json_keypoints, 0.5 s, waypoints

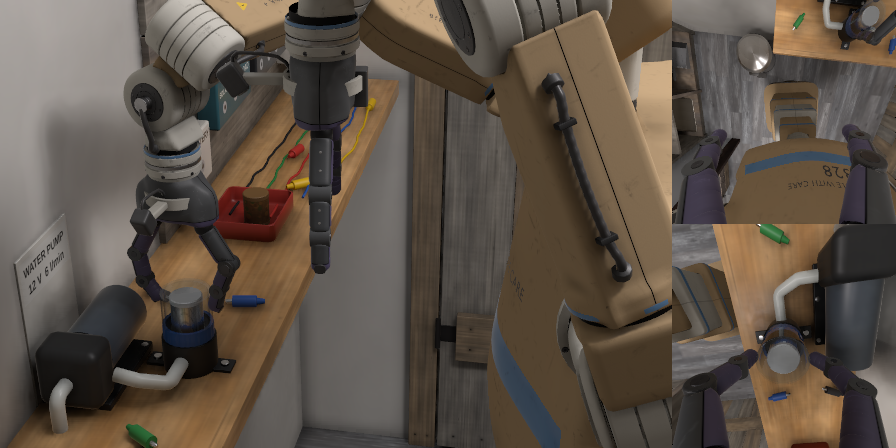R 452 -137 91, 0 0 -100, 95 -30 0, 56, tips 0 -37 146, 0 36 147. L 278 59 285, 0 0 -100, 0 -100 0, 126, tips 0 75 146, 0 -74 147. Base. Camera 210 928 707, 6 -89 -44, -100 -6 -1
{"right": {"points": [452.2, -136.8, 211.0, 415.4, -125.1, 91.2, 488.1, -147.9, 90.9], "thumb": [0.0, -37.3, 145.9], "index": [0.0, 35.5, 146.6]}, "left": {"points": [278.1, 59.0, 404.6, 277.7, -13.9, 284.5, 277.7, 132.2, 284.7], "thumb": [0.0, 74.6, 146.0], "index": [0.0, -74.0, 146.6]}, "base": [0.0, 0.0, 0.000]}

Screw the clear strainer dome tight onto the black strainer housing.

{"right": {"points": [403.7, -129.0, 287.8, 330.3, -128.5, 168.0, 476.4, -128.6, 167.7], "thumb": [0.0, -72.0, 147.3], "index": [0.0, 74.3, 146.9]}, "left": {"points": [277.8, 59.4, 404.7, 277.6, -13.6, 284.6, 277.6, 132.5, 284.8]}}
